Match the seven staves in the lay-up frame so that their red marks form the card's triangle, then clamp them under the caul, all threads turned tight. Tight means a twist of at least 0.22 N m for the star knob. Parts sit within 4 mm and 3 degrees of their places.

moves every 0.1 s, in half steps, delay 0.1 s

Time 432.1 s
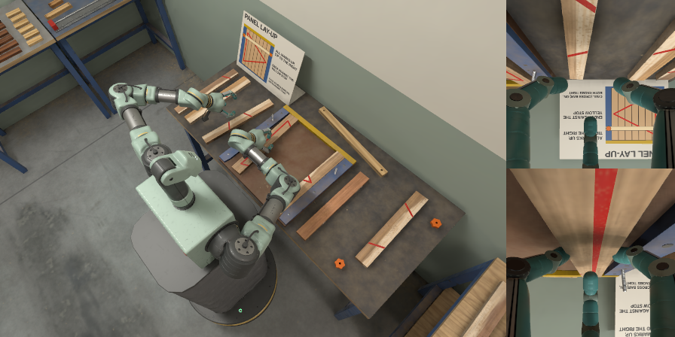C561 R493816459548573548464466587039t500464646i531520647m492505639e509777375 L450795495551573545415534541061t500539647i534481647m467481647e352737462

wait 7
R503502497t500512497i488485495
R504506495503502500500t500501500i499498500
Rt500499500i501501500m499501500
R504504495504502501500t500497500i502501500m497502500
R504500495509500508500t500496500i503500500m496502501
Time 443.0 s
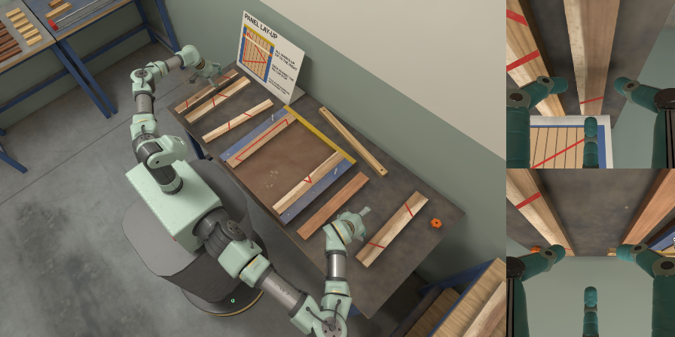C561 R577794351551573545471466589067t500458646i536521647m465521646e530742256 L425815556530592525409520536062t500539647i534481647m466481647e367744486

L498538499
L498532499500500500500
L498522496
hold
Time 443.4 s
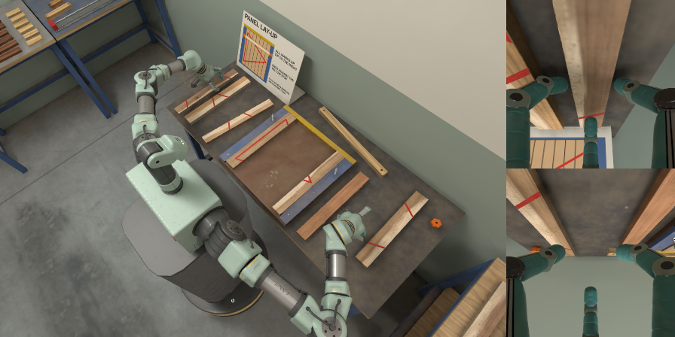C561 R577794351551573545471466589067t500458646i536521647m465521646e530742256 L425821556530592525409520536062t500539647i534481647m466481647e368746486

hold
L498498499
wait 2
Lt500496500i496502500m504502500
Lt500488500i489506500m510506500
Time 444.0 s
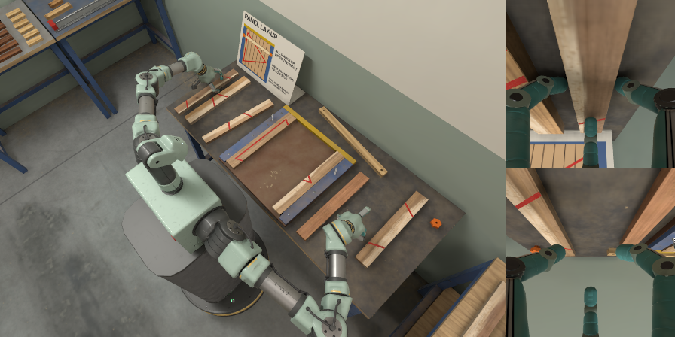C561 R577794351551573545471466589067t500458646i536521647m465521646e530742256 L425823556530592525409519536062t500539647i534481647m466481647e369747486

Lt500488500m511506500
Lt500499499i498501499m502501499
Lt500494497i491507495m507504496
Lt500487494i481513490m514508492
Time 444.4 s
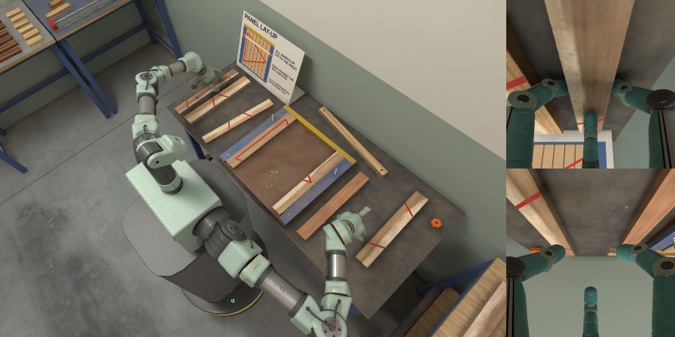C561 R577794351551573545471466589067t500458646i536521647m465521646e530742256 L425823556529592525409519536047t500533647i528482648m475486647e369747486

Lt500481493i477516489m520511490
Li480515490m514508493
Lt500479493i478519489m507504499
Lt500479492i479521488m499499503
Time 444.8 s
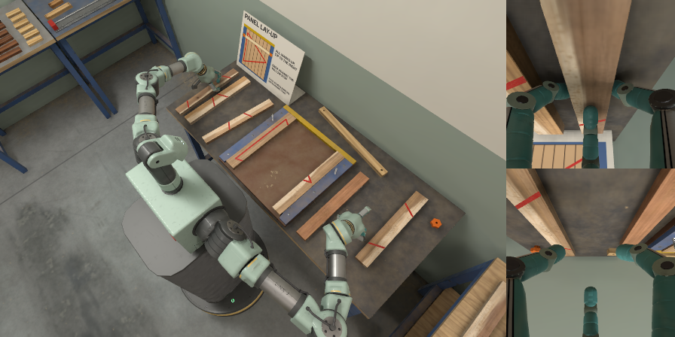C561 R577794351551573545471466589067t500458646i536521647m465521646e530742256 L425823556530592525409520536032t500532646i524481645m491495637e369747486

Lt500479492i480523488m497498504
L500488497i481525487
L500478497i482525488
L500456497t500480493i483526488m496498504
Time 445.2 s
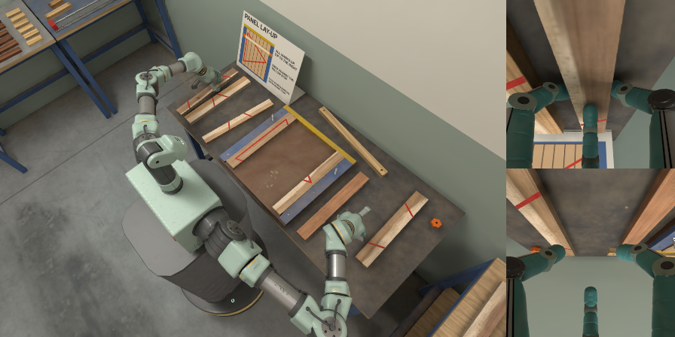C561 R577794351551573545471466589067t500458646i536521647m465521646e530742256 L425823556530592526409520536032t500531646i523481646m491495638e369747486

L500436497i483527487
L498414496e489460501
L498400496499500502500t500479492i483527487m496497504
L498392496
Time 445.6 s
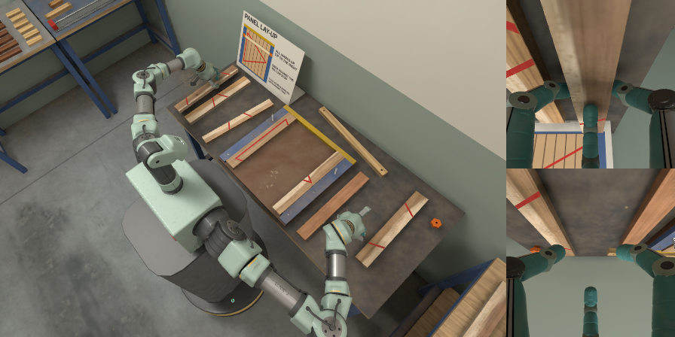C561 R577794351551573545471466589067t500458646i536521647m465521646e530742256 L425815556530592526409520536033t500532646i525482646m490494639e367743486

L500394497
L500422497
L498452499i482527486m496497502
hold
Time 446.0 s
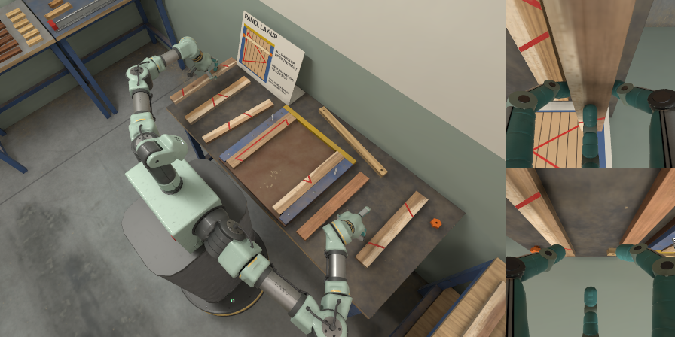C561 R577794351551573545471466589067t500458646i536521647m465521646e530741256 L425799556529592525409519536034t500532646i525483646m489493641e364737485

hold
hold
hold
L531494455500518500500
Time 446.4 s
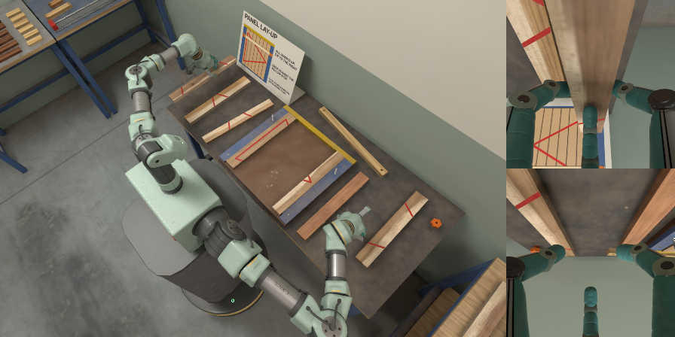C561 R577794351551573545471466589067t500458646i536521647m465521646e530742256 L425798556529592525409519536036t500532646i526483646m487492641e364736485

L563492414500534500500t501478491i482526486m497500502
L590490377500548500500
L599488363500552500500
L600488356499554502500e510494504
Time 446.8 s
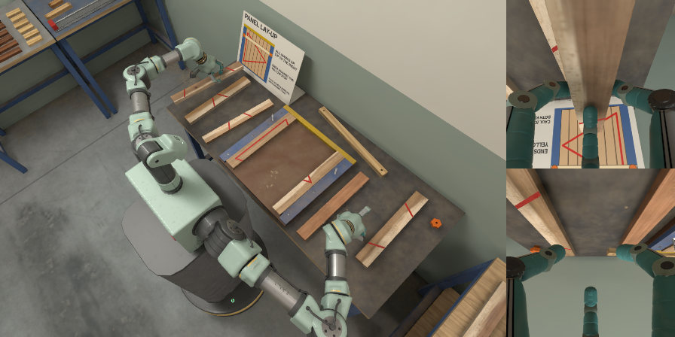C561 R577794351551573545471466589067t500458646i536521647m465521646e530741256 L437797541534592519418519553036t500533646i526483646m486492642e362736485

L597490356499554502500e520492507
L597490356499554502500
L594490357497554500500t501478491i481525487
L593490355497556500500
